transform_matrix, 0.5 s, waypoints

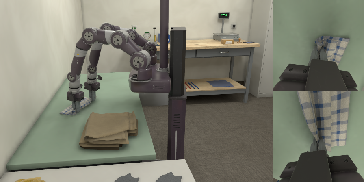R 439 -34 164, 6 -1 -100, 98 -20 6, 8. L 476 167 163, 4 -1 -100, 98 -20 4, 10. Base. Camera -128 1493 759, 15 -93 -32, -99 -15 -2
right matrix: 0.198 0.978 0.057 0.439 0.980 -0.198 -0.005 -0.034 0.006 0.057 -0.998 0.164; gripper: 0.008
left matrix: 0.199 0.979 0.037 0.476 0.980 -0.199 -0.011 0.167 -0.003 0.038 -0.999 0.163; gripper: 0.010
base: 0.000 0.000 0.000

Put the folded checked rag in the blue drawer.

right matrix: 0.191 0.980 0.045 0.443 0.981 -0.192 0.001 -0.036 0.010 0.044 -0.999 0.161
left matrix: 0.194 0.981 0.023 0.480 0.981 -0.194 -0.008 0.166 -0.004 0.024 -1.000 0.160; gripper: 0.005
base: -0.001 0.000 0.000
